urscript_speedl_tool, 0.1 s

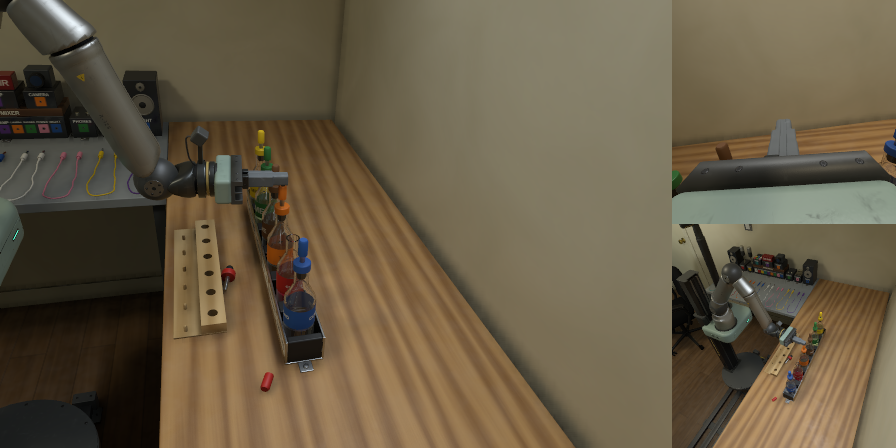R -68 409 795, 98 1 18, 18 0 -98, 0. Base. Camera 655, 5 53 85, 100 -9 0

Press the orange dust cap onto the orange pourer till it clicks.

speedl(in_tool([-0.042, 0.000, 0.000, 0.00, 0.00, 0.00]), a=5)
rq_move(255)
set_base([0.000, 0.000, 0.00])
